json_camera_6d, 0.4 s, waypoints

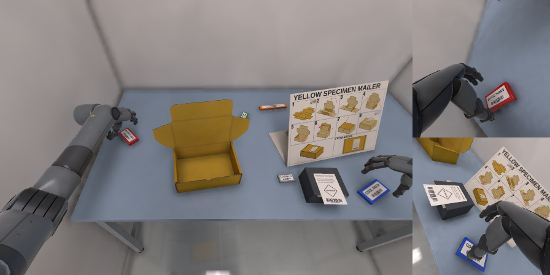R 585 144 656, -1 64 77, -51 -67 54, 84, tips 17 -4 124, 28 97 125, 6 97 125, -17 97 121. L -359 -45 870, -24 43 87, -61 63 -48, 77, tips 17 0 124, 28 -93 125, 6 -94 125, -17 -94 121. Base. Head 0 50. Camera 1493, 0 -64 -77
{"right": {"position": [0.585, 0.144, 0.656], "rotation": [-0.860, 0.387, -0.333, -0.510, -0.668, 0.542], "gripper": 0.084, "thumb": [0.017, -0.004, 0.124], "index": [0.028, 0.097, 0.125], "middle": [0.006, 0.097, 0.125], "ring": [-0.017, 0.097, 0.121]}, "left": {"position": [-0.359, -0.045, 0.870], "rotation": [0.753, 0.649, -0.111, -0.611, 0.626, -0.485], "gripper": 0.077, "thumb": [0.017, 0.000, 0.124], "index": [0.028, -0.093, 0.125], "middle": [0.006, -0.094, 0.125], "ring": [-0.017, -0.094, 0.121]}, "base": [0.000, 0.000, 0.000], "head": [0.001, 0.872]}

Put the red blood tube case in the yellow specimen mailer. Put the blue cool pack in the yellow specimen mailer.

{"right": {"position": [0.629, 0.167, 0.695], "rotation": [-0.886, 0.355, -0.298, -0.463, -0.685, 0.562], "gripper": 0.084, "thumb": [0.017, -0.004, 0.124], "index": [0.028, 0.097, 0.125], "middle": [0.006, 0.097, 0.125], "ring": [-0.017, 0.097, 0.121]}, "left": {"position": [-0.358, -0.045, 0.871], "rotation": [0.751, 0.652, -0.106, -0.613, 0.628, -0.481], "gripper": 0.077, "thumb": [0.017, 0.000, 0.124], "index": [0.028, -0.094, 0.125], "middle": [0.006, -0.094, 0.125], "ring": [-0.017, -0.093, 0.121]}, "base": [0.000, 0.000, 0.000], "head": [0.001, 0.872]}
